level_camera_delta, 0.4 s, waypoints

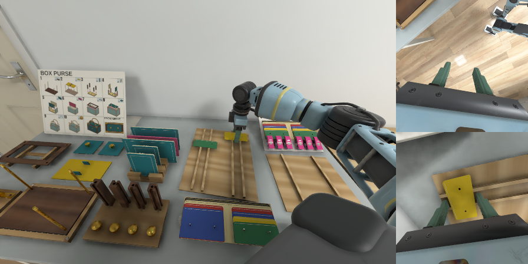R 177 441 536, 0 100 0, -14 0 -99, 64. L -423 254 -71, 0 100 0, 65 0 -76, 52. Base. Camera 466, 0 62 78, 100 0 0

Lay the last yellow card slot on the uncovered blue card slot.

R500491500500500500489 L500500500 B500500500
